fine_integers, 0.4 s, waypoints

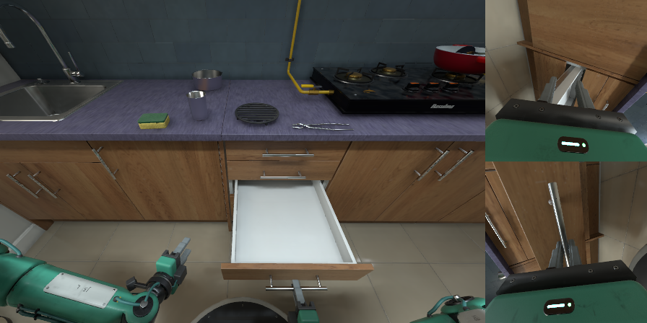R 281 -176 466, 94 -1 -33, -33 0 -94, 12. L 377 193 542, 89 -21 -40, 40 -5 91, 40. Base. Head 0 42. Camera 136 0 1156, 74 0 -67, 0 -100 0
28114,-17556,46617,-14548,14585,-10338,1182,37687,19334,54162,16052,13308,8257,3962,0,0,0,4,7326

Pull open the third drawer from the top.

28040,-17457,46562,-14735,14580,-10263,3182,37758,19336,54108,16051,13331,8266,3962,-6,5,-3,-1,7326
